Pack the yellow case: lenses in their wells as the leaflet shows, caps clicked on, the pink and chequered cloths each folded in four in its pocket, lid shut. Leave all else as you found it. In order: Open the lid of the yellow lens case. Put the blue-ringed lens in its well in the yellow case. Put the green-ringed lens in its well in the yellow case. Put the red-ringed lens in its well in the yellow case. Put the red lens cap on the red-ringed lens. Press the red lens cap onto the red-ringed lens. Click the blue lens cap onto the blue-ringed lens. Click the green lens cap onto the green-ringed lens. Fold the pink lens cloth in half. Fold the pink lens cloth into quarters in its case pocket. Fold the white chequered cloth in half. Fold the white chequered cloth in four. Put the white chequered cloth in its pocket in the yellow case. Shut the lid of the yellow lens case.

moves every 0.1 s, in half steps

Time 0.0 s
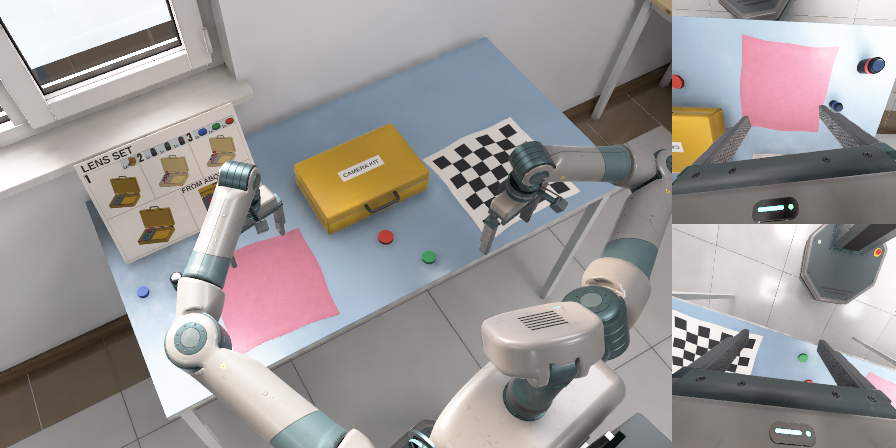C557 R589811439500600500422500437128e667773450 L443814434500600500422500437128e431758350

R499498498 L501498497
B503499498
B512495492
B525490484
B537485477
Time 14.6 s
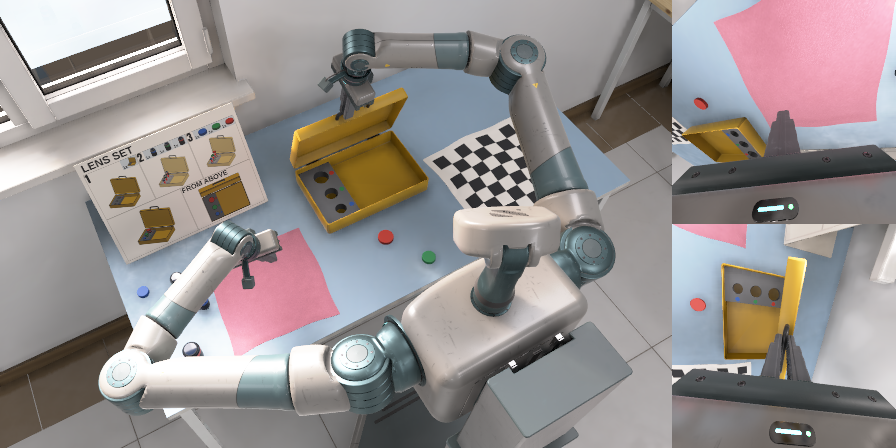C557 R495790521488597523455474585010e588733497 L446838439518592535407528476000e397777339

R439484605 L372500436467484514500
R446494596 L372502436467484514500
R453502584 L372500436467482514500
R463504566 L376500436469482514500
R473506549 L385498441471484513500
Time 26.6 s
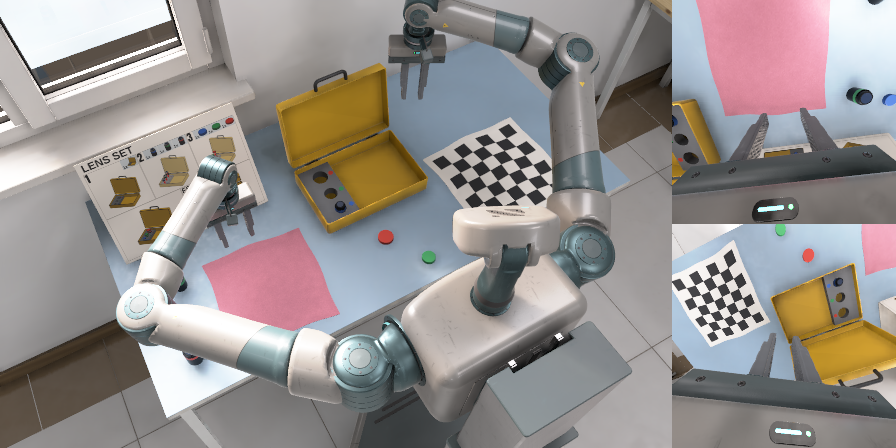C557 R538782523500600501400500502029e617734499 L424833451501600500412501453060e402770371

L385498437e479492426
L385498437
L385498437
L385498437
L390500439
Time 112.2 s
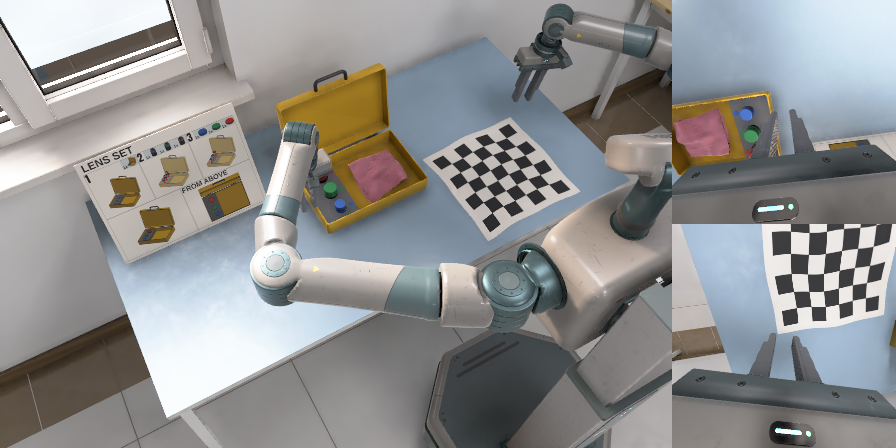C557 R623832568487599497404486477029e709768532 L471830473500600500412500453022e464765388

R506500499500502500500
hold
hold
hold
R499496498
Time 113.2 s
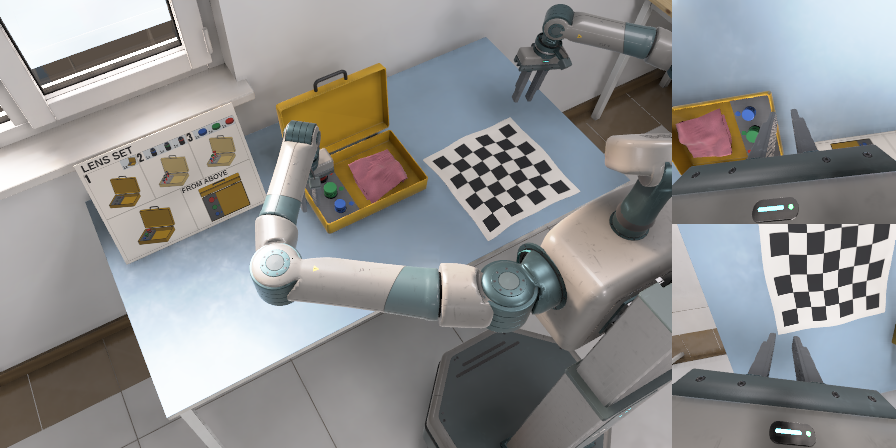C557 R625832566487599498402487488039e711768532 L475830475500600500409500458040e464765390

R519506453498554494500 L594504525500538500500
R520506450498558494500 L612504532500546500500
R520506450498560494500 L624506535500550500500
R519506453497560493500 L627508536500552500500e520502581
R520506450495560493500 L629508536500552500500
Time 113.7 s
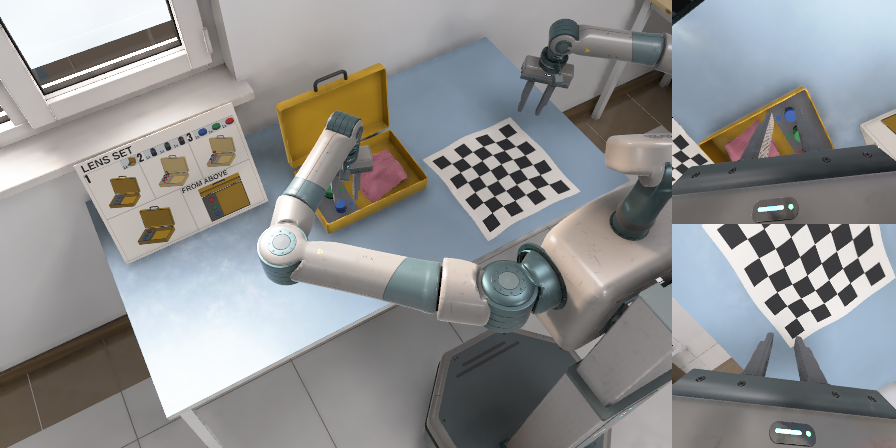C557 R628834556491600501404491527039e715768530 L498831482500600500401500489040e466766401

R519506448495558493500 L629506536500554500500
R520506446498558494500 L630506537501554497500
R519506444498560494500 L630506537501554497500
R521506443498560494500e511498495 L627508536502552499500
R520506446495560493500 L629506536500552500500
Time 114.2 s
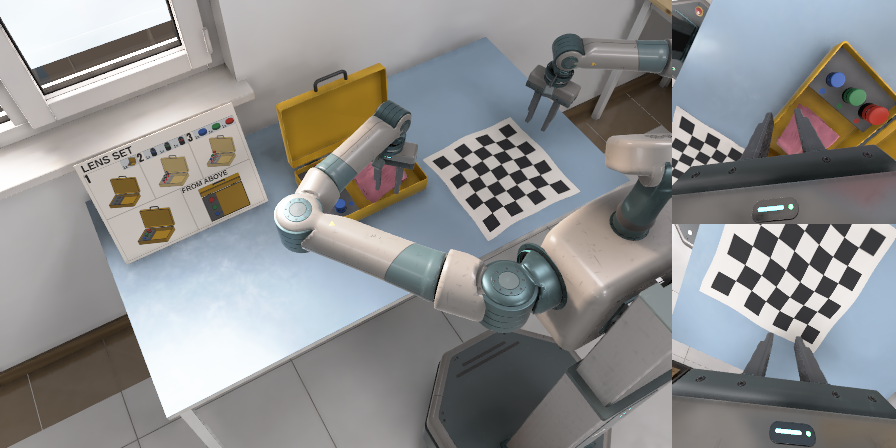C557 R632836545496600502425496566039e719769529 L526833490500600500404500529040e473768420

R518508451495558493500 L629508536500552500500
R515510454495556493500 L629506536500554500500e564504601
R512520462498544494500 L627508536502554499500e568506597
R509526470498528496500 L627506536502554499500e574504594
R505522482 L627506536501552497500e579506592
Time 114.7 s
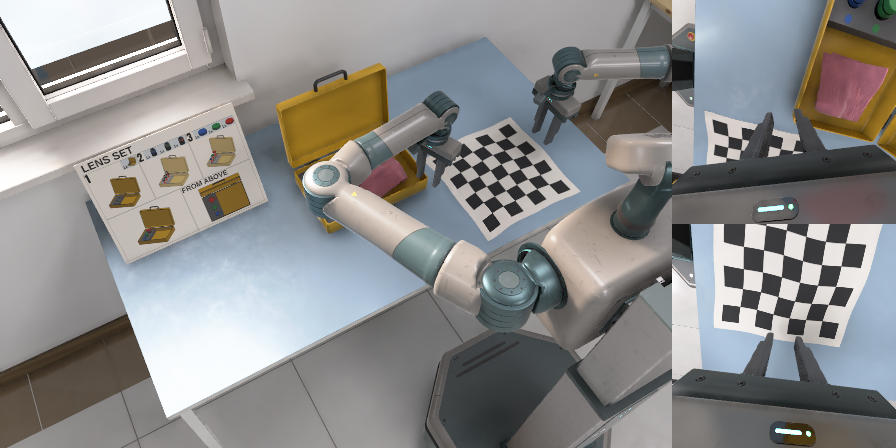C557 R635840537500600500451500587039e720769528 L554835498500600500424500565040e487769442

R502512490500504500500 L627508536499552498500
L622508534500550500500
L611510530502548499500
L584518522502536499500
L554528514502522499500
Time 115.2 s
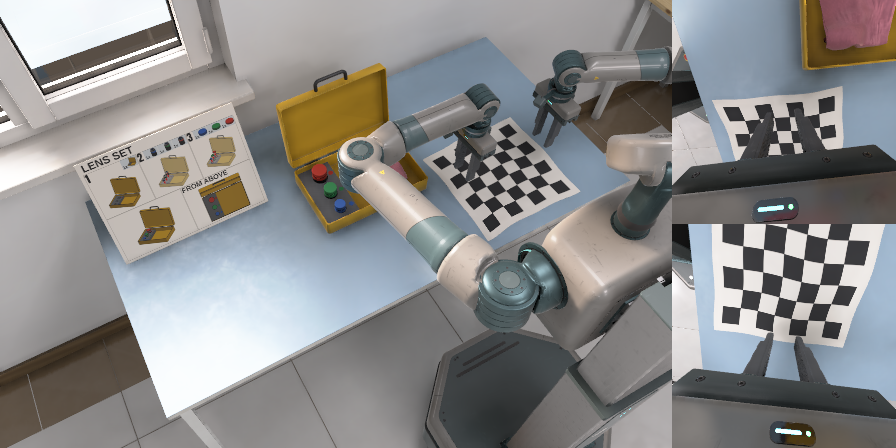C557 R636841536500600500452500588039e720771528 L578838506500600500450500586040e505770459

R498496496 L524522505502510499500
L509512500
hold
hold
hold
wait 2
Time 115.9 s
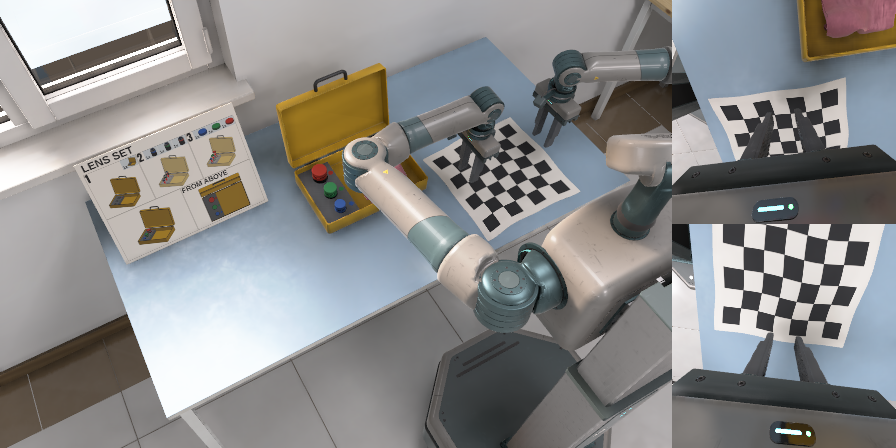C557 R636841536500600500452500588039e720770528 L580840506500600500452500588040e508772461

L497498497
hold
hold
L498498496
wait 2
R494524492 L501526493
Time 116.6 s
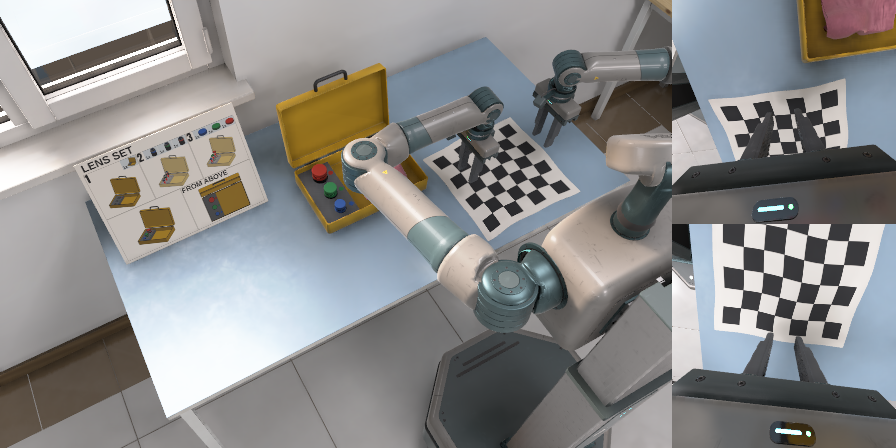C557 R636841536500600500452500588039e720770528 L579840506500600500452500588040e507772461

R490552487 L502554488
R489570485 L501574487
R492568491 L499572492
R495554493 L498556494
R498542496 L500542496
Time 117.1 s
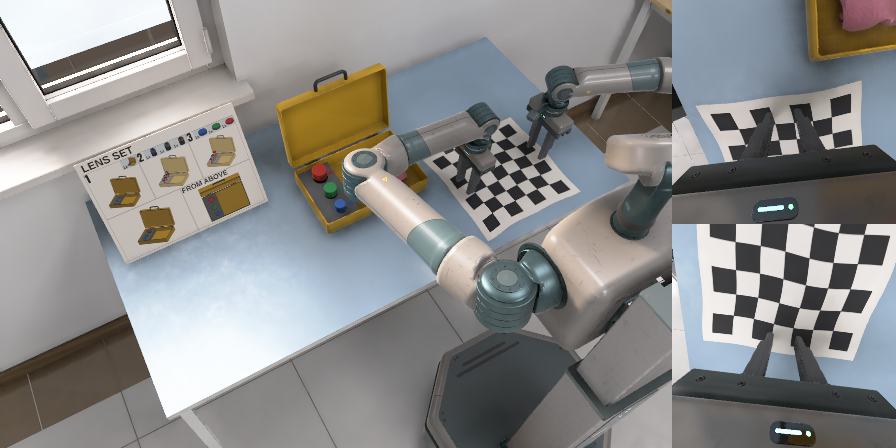C557 R634853535500600500452500588039e718777528 L579854505500600500452500588040e508781459

R500530496 L501530497
R499524498 L499524498
R499514498e498502501 L499516498
hold
hold
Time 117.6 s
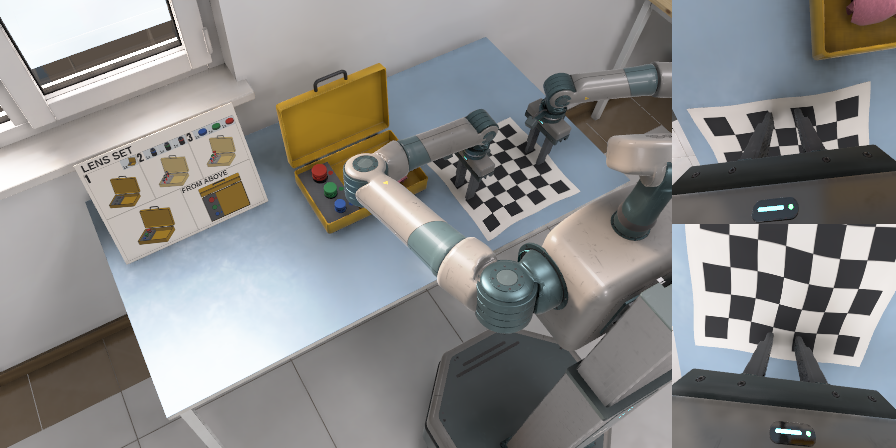C557 R634858534500600500452500588039e718778528 L580858505500600500452500588039e508783459

hold
R499504498500500500490 L498506496500500500490
R497504497500500500490 L497504497500500500490
R497504497500500500490 L497504497500500500490
R498504496500500500490 L497504497500500500490
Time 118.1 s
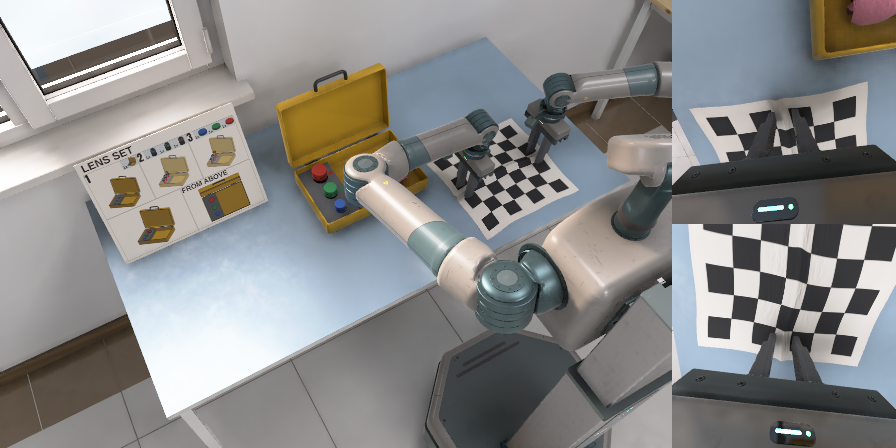C557 R634858534500600500452500588029e717778528 L579858505500600500452500588021e508783459

R498504496500500500490 L497504497500500500490
R498504496500500500490 L498504496500500500490
L498504496500500500494
L498504496500500500495
R499504498500500500490 L498504496500500500495
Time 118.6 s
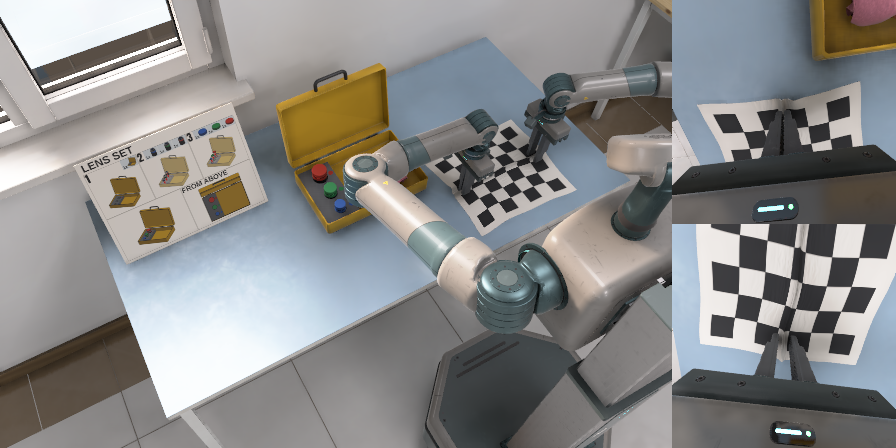C557 R634858534500600500452500588010e717778528 L579858505500600500452500588003e508783459

R501504497500500500490
R501504497500500500495
R501504497500500500495
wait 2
R501484497 L498484496
R502462495 L502462495e498470505
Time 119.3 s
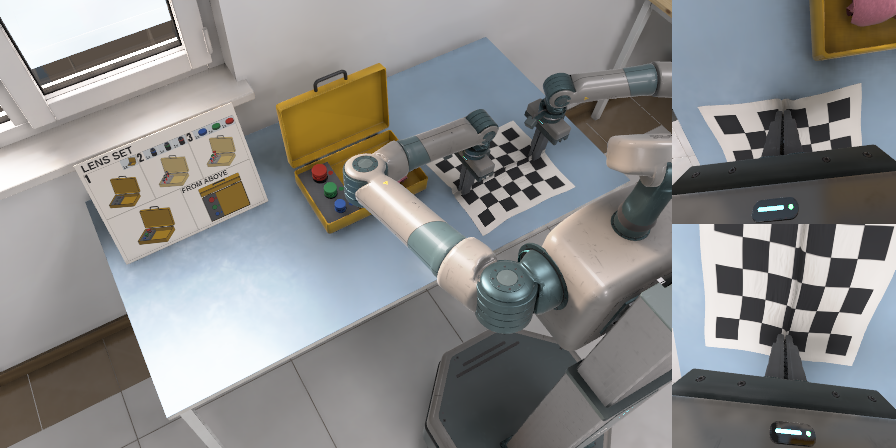C557 R634858534500600500452500588002e717778528 L579858504500600500452500588002e508783459

R507434486 L506434489
R514416477 L512416477
R518410466 L517412464
R520412461 L521414458
R522414455 L522416455
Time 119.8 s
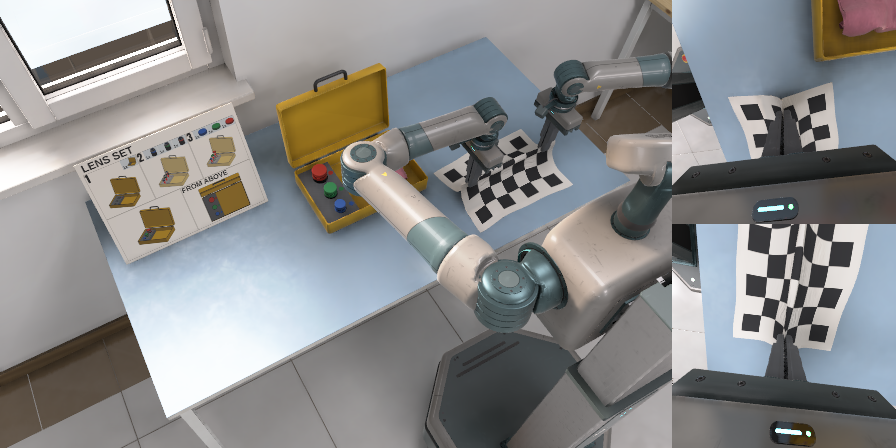C557 R637842530500600500452499588002e721771527 L582842500500600501452499588002e507773460

R522416455 L522416455
R524416455 L522416455
R522418455e517456495 L522418455
R518424462497500497500 L518424462497500499500
R511436476494500496500 L510438474494500496500
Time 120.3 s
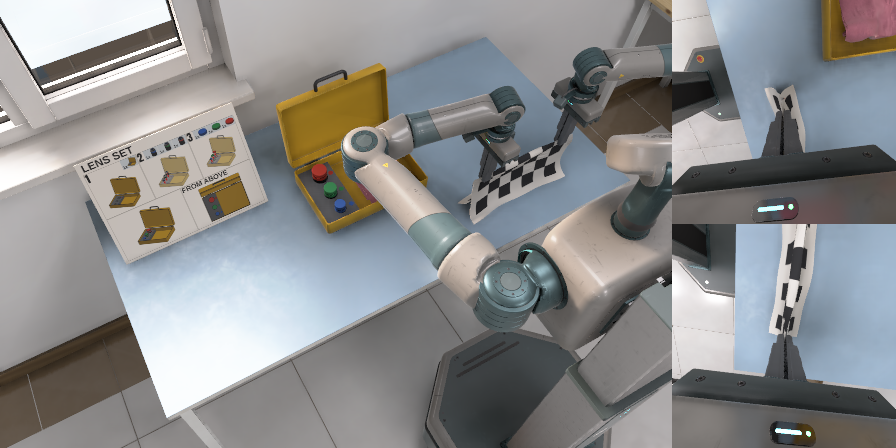C557 R641824521500600500452500588002e726762526 L587824491500600501452500588002e508763461

R496478502491500493500 L494480502489500494500
R480520530488500492500 L480522530486500493500
R471554550485500491500 L471554550486500493500
R468564557485500491500 L468562557486500493500
R467564556486500493500 L467564556488500492500
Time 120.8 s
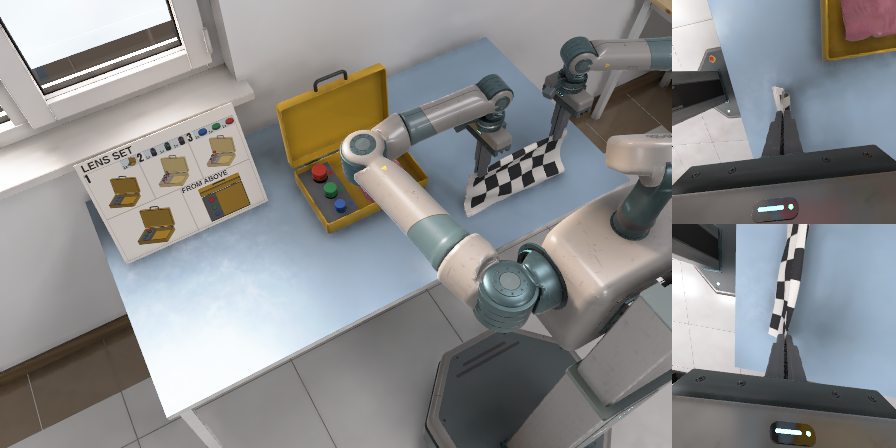C557 R638827527505599491452511587002e719764529 L584827497505599490452511587002e507767461

R469562553486500493500 L469562553488500492500
R469562553486500493500 L467564554488500492500
R467560556486500493500 L467562556486500493500e518536507
R467562556485500491500 L467562556485500491500
R468560557485500491500 L467560556485500491500
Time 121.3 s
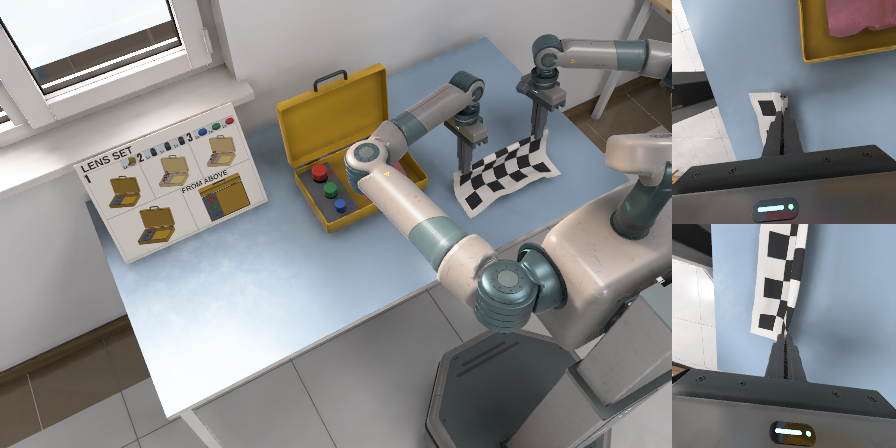C557 R631841539511597479453524585002e706771533 L577841510511597479454524585002e510776462

R469560555484500489500 L469560555483500490500
R469556555484500489500 L467558556483500490500
R470552552484500489500 L470552552483500490500
R473544544485500491500 L473544544485500491500
R483526527 L483526527
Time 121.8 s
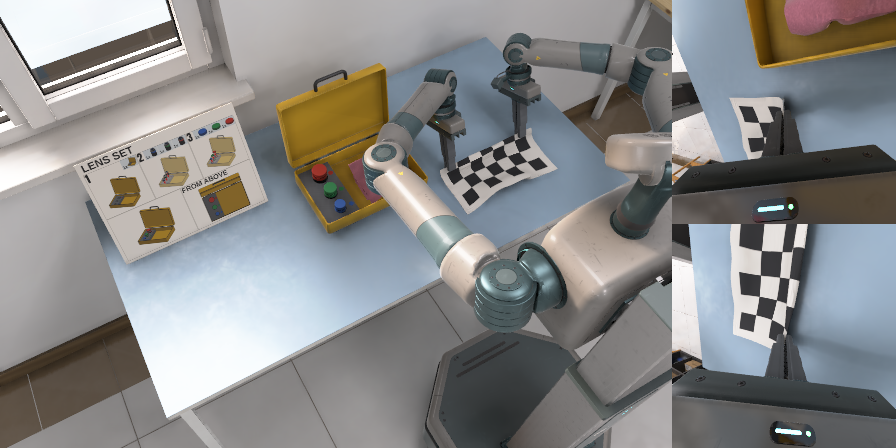C557 R625853551518592466456539581002e688778536 L570854522519592466456539581002e521784467

R492512512497500497500 L492512512497500499500
hold
hold
hold
hold
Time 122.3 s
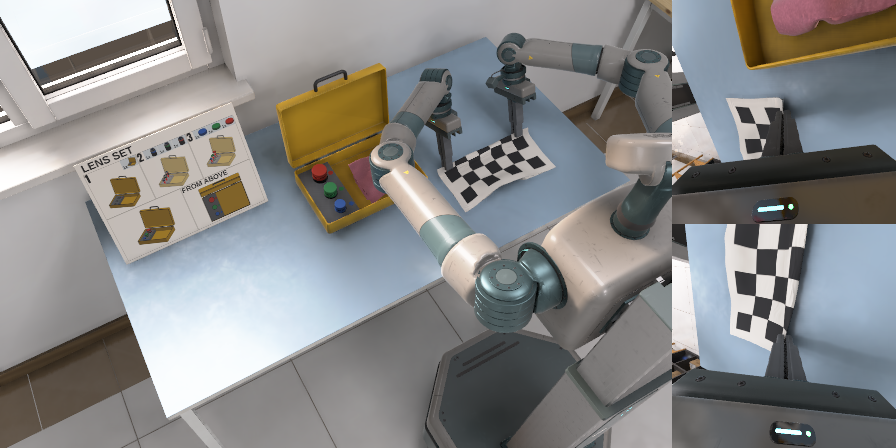C557 R624855553520591464456541580002e684780536 L569855523520591465457541580002e524784468

R499496498500500500520 L499496498500500500520
R499494498
L499494498
R497492499503500501500 L499494498
R495482504505500502500 L495482504505500502500
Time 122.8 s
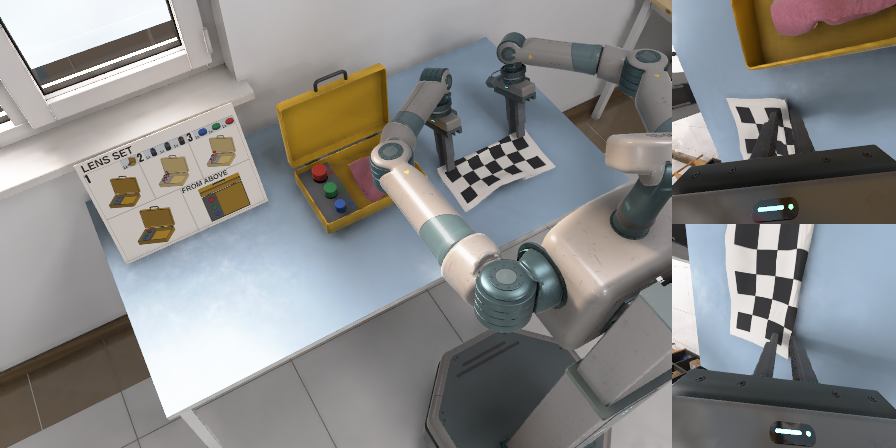C557 R624855553519591464456541580022e684779536 L569855524520591464456541580022e524784469

R495466509511500506500 L495466509511500506500
R502442506520498511500 L501442508521496513500
R513426499529494516500 L513430501527490517500e460448489
R529430496525478517500e576456493 L526438495522474516500
R542446497516460517500e568468490 L532460493513458514500
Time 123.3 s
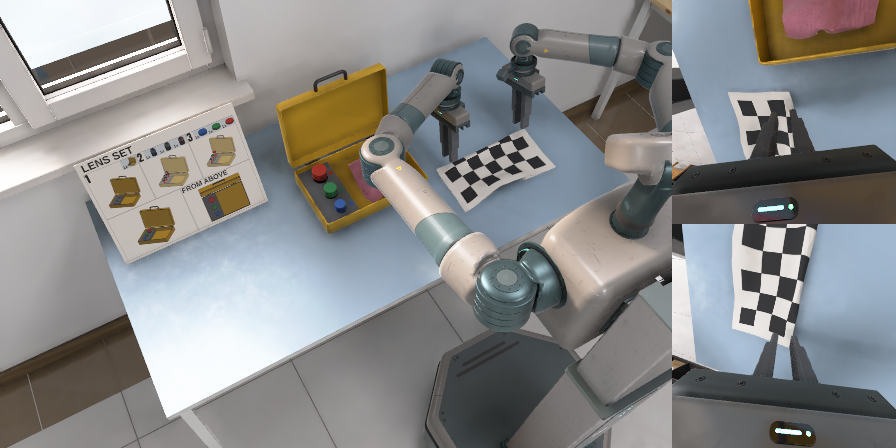C557 R625844554513597479450525583022e695772536 L571844525513597479449525582022e517776467

R551462502508446514500e564476487 L538480497505446511500
R558470503507442512500 L542488501502440510500
R563470503507442512500 L546490500502440510500
R564468503507442512500 L548488499504440509500
R562468501507442512500 L547488497504440509500
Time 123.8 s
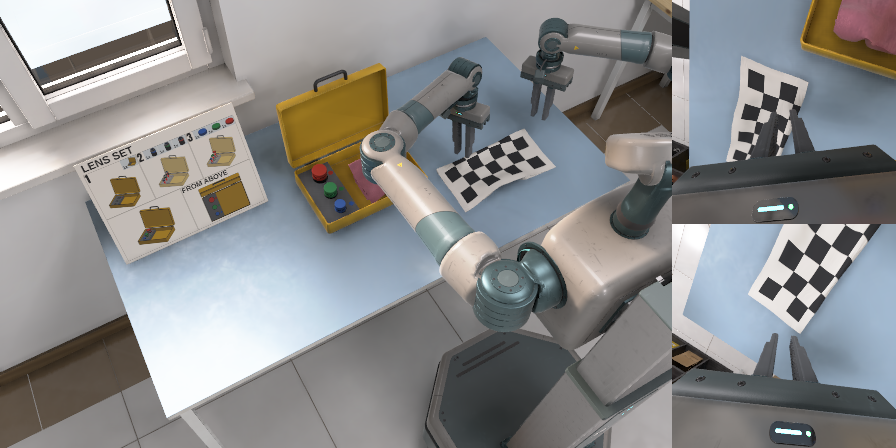C557 R638837556509599490418513556022e711768532 L580841525512598487417517554022e518774467

R560472502507442510500 L546490500504440509500
R557472501507442510500 L546490500503438507500
R555472502507444510500 L546490500503438507500e523488514
R554472503507446510500 L545490498502440510500
R546474502507452510500 L545488498502440510500
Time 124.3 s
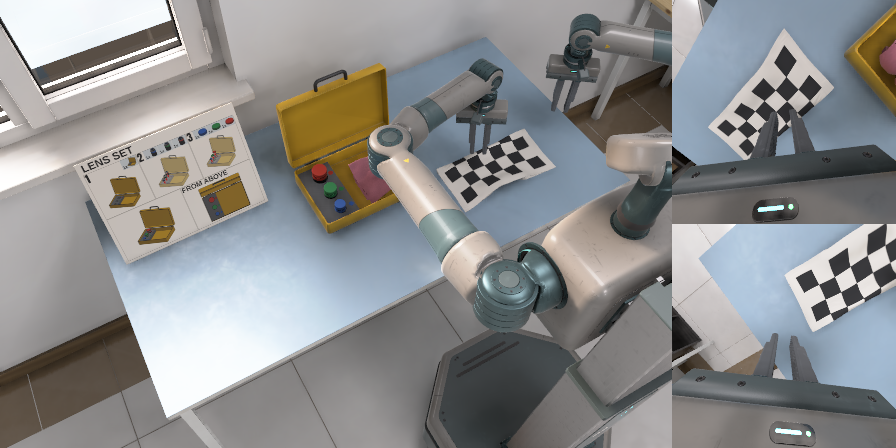C557 R650831557503600498402503517022e727765525 L590839526509599494401510512022e523771470

R532482499505468507500 L545490498502440510500
L545490498504440509500
R503496497500496500500 L541490500504440509500
R499498498 L539492498504442509500
L534502498503450507500
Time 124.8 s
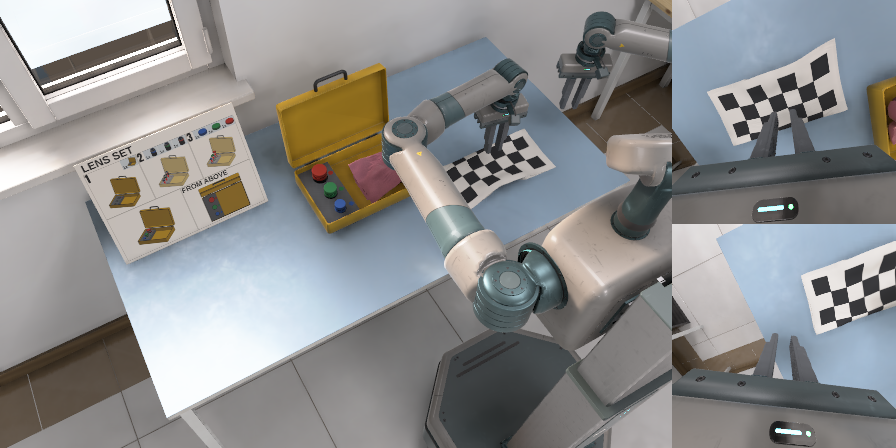C557 R654829557500600500400500503022e732765522 L599838526503600499406502467022e530769474

L530510498502464506500
L516510497502480504500
hold
L499500498500498500500
hold
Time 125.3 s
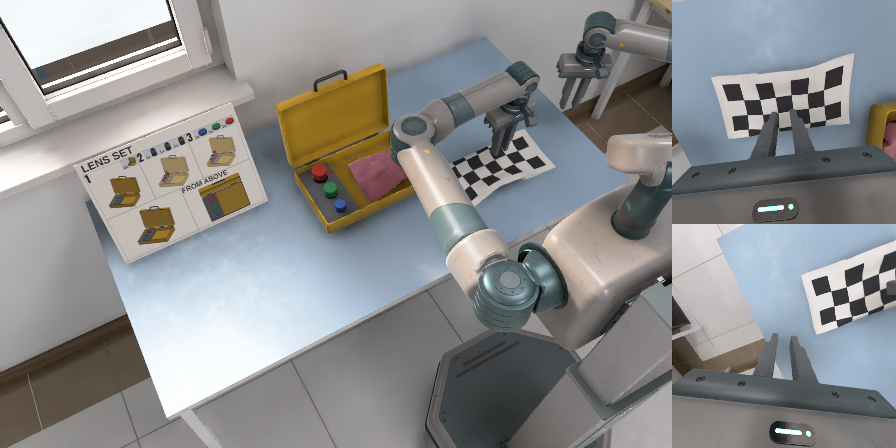C557 R655829557500600500400500503022e732765522 L603839526500600500412500452022e535770475

hold
L498528496500500500540e502510499
L498556494500500500540e504528498
L496576495500500500540
L497574497500500500533
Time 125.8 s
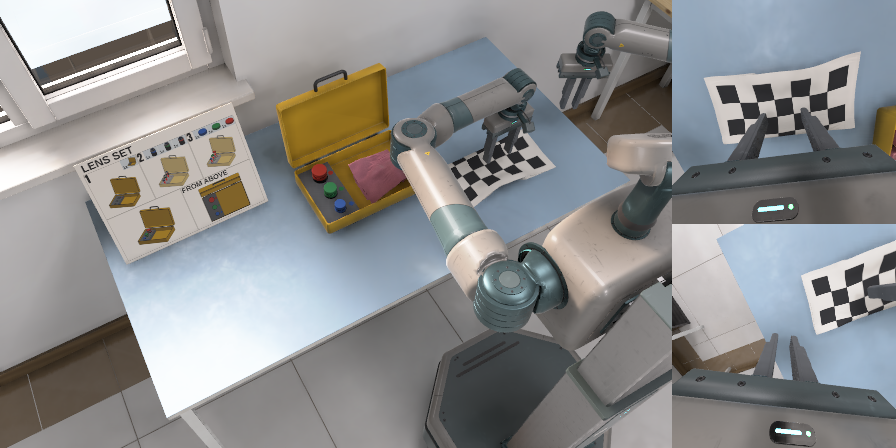C557 R655829557500600500400500503022e732765522 L603847526500600500412500452064e535773475

L498558496
L500544496
L498532496
L499526498
hold
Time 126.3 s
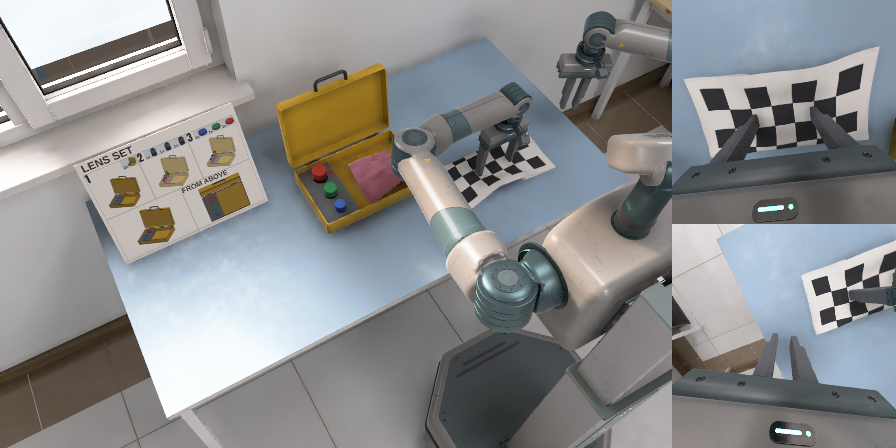C557 R655829557500600500400500503022e732765522 L603857526500600500412500452095e536780474

hold
hold
L500504496500500500490
L500504496500500500490
L500504496500500500490
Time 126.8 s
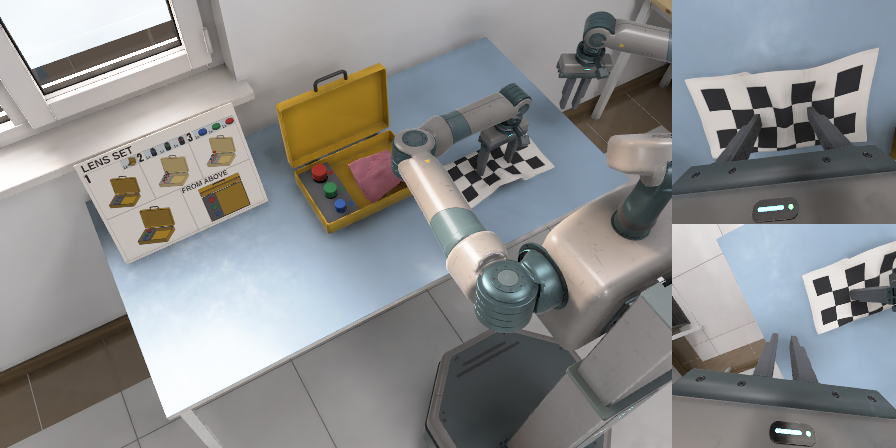C557 R655829557500600500400500503022e732765522 L603858526500600500412500452085e536780474

L500504496500500500490
L500504496500500500490
L500504496500500500490
L498504496500500500490
L498504496500500500490
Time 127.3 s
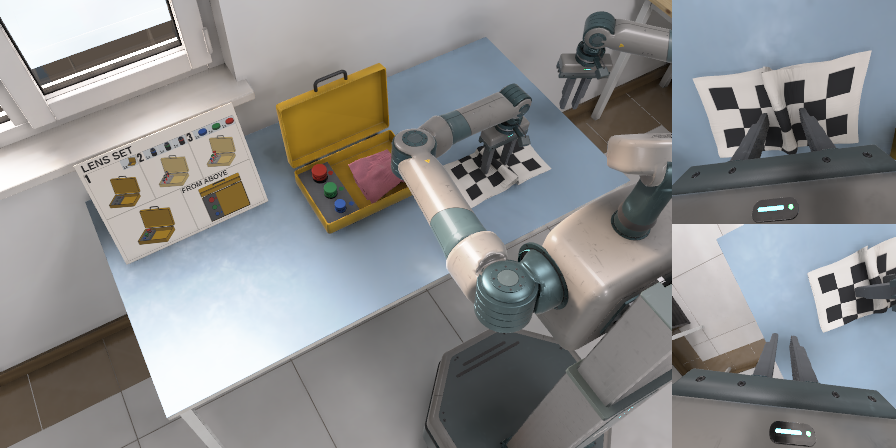C557 R655829557500600500400500503022e732765522 L603858525500600500412500452056e536780474

L498504496500500500490
L498504496500500500490
L498504496500500500490
L498504496500500500490
L498504496500500500490
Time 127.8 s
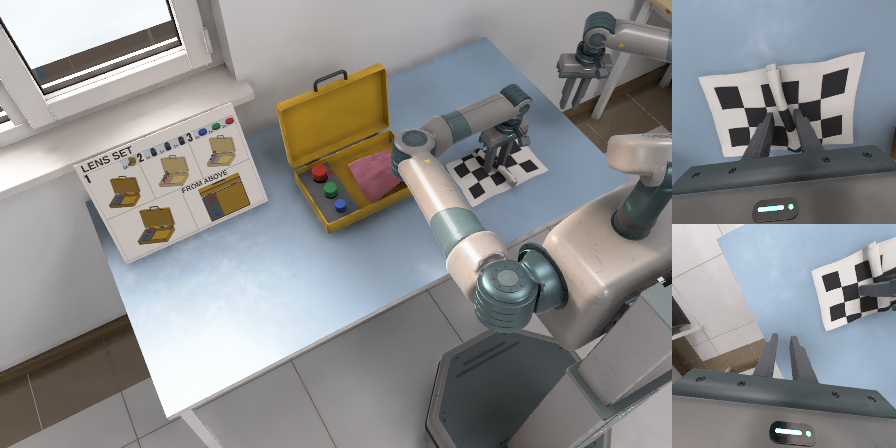C557 R655829557500600500400500503022e732765522 L603858525500600500412500452028e535780474

L498504496500500500490
L498504496500500500490
L498504496500500500490
L499504498500500500491
L499504498500500500491
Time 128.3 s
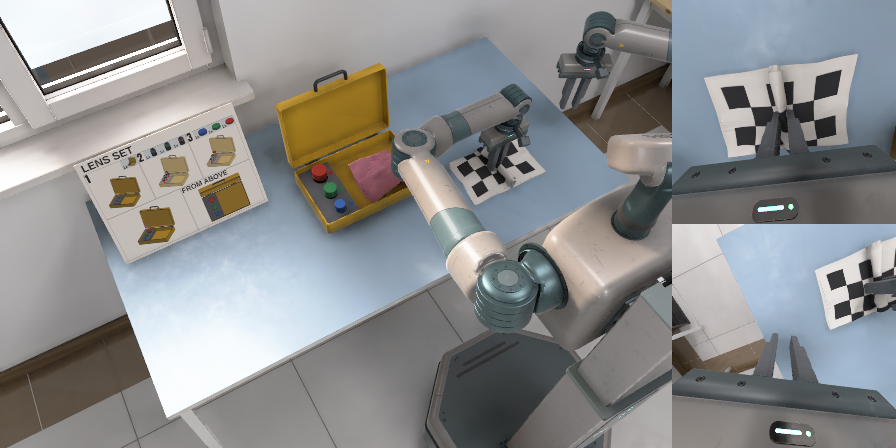C557 R655829557500600500400500503022e732765522 L603858525500600500412500452012e535780474

L499506498500500500494
L498506496500500500494
L498504496500500500495
L498504496500500500495
L499504498500500500495
hold
L498502496
L498490496
